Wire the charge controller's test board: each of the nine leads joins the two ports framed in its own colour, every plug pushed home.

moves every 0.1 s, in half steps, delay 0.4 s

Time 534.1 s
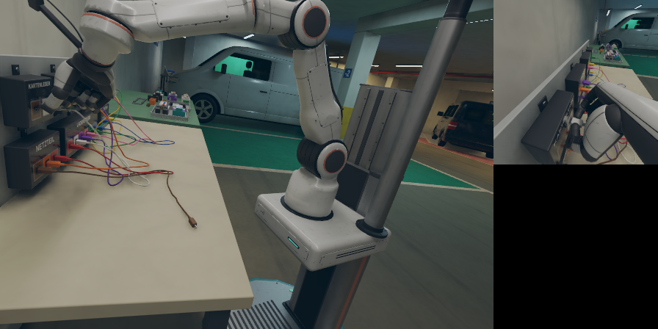C518 R388546407448585489479500598000t523552654i526584656m509564589r485561579l468559572e525469420

R510498501
R523498508
R521498506
Rt507528484i506472482
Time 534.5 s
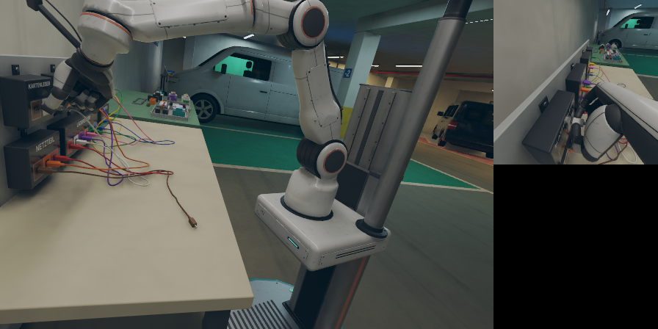C518 R388546407448585489479500598000t522552654i526584656m509564589r485561579l468559572e525469420

Rt506525486i505474484r500501499
Rt505521489i504478487m500501498r500502498l500501498
Rt505517491i504482490m500501497r500502497
Rt504513494i502485493m500500498r500501498
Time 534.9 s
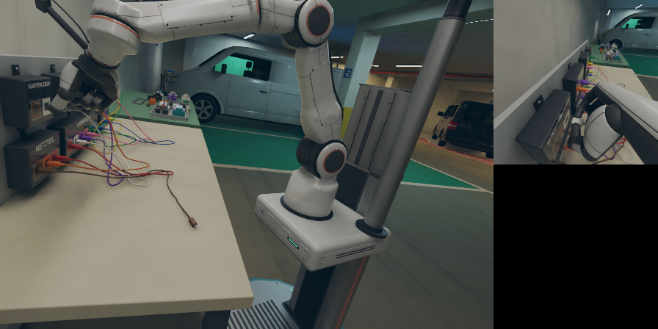C518 R391546407448585488479500598000t523552654i526583656m509564589r485561579l468559572e528467421

Ri501485492m500499500r500499500l501500500
hold
Rm500500502r500500501l501499501
hold
